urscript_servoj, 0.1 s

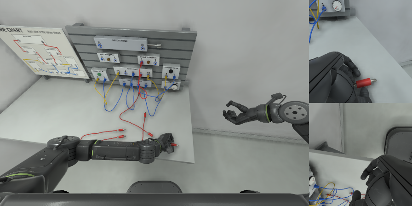R joints -29 66 26 122 97 -61 150, 427 -304 200, 66 74 -15, -20 -2 -98, 15, tips 14 20 91, 14 58 92, 5 37 62, -9 34 55, -18 33 50. L joints 39 26 -93 114 -1 -54 115, 333 -99 4, -14 -63 -77, -99 9 10, 15, tips 14 -20 91, 14 -59 92, 5 -36 62, -9 -34 54, -17 -32 52. Torso joints 709. Base. Head 0 52. Camera 127 -2 613, 62 0 -78, 0 -100 0
servoj([-0.5089, 1.1564, 0.4602, 2.1374, 1.7015, -1.0578, 2.6191]) # right
rq_move(208) # right
set_thumb([0.014, 0.020, 0.091]) # right
set_index([0.014, 0.058, 0.092]) # right
set_middle([0.005, 0.037, 0.062]) # right
set_ring([-0.009, 0.034, 0.055]) # right
set_little([-0.018, 0.033, 0.050]) # right
servoj([0.6766, 0.4582, -1.6306, 1.9907, -0.0107, -0.9406, 2.0123]) # left
rq_move(208) # left
set_thumb([0.014, -0.020, 0.091]) # left
set_index([0.014, -0.059, 0.092]) # left
set_middle([0.005, -0.036, 0.062]) # left
set_ring([-0.009, -0.034, 0.054]) # left
set_little([-0.017, -0.032, 0.052]) # left
set_torso([0.709])
set_base([0.000, 0.000, 0.0000])
set_head([-0.0010, 0.8998])

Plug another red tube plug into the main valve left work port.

rq_move(209) # right
set_index([0.015, 0.058, 0.092]) # right
set_middle([0.005, 0.036, 0.062]) # right
set_ring([-0.009, 0.034, 0.056]) # right
servoj([0.6950, 0.4664, -1.6207, 2.0301, 0.0188, -0.9655, 2.0022]) # left
set_thumb([0.014, -0.019, 0.091]) # left
set_index([0.015, -0.058, 0.092]) # left
set_middle([0.005, -0.036, 0.061]) # left
set_ring([-0.009, -0.034, 0.055]) # left
set_little([-0.018, -0.032, 0.054]) # left
set_head([-0.0018, 0.8973])
